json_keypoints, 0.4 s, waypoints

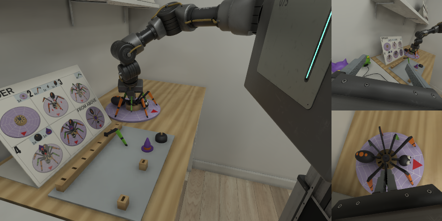R 538 -542 100, 10 -56 -82, -99 -17 0, 6. L 545 293 306, 51 -84 -15, -86 -51 -4, 110. Base. Camera 316 362 485, 5 -90 -44, -100 -8 5
{"right": {"points": [526.5, -474.5, 199.0, 550.7, -539.8, 100.4, 525.5, -544.1, 100.3]}, "left": {"points": [483.8, 394.6, 323.3, 489.8, 259.8, 303.0, 601.2, 326.7, 308.1]}, "base": [0.0, 0.0, 0.000]}

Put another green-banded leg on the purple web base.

{"right": {"points": [528.3, -478.1, 187.1, 547.6, -545.1, 88.8, 527.4, -547.9, 88.9]}, "left": {"points": [483.4, 394.5, 323.4, 489.4, 259.7, 303.1, 600.8, 326.6, 308.3]}}
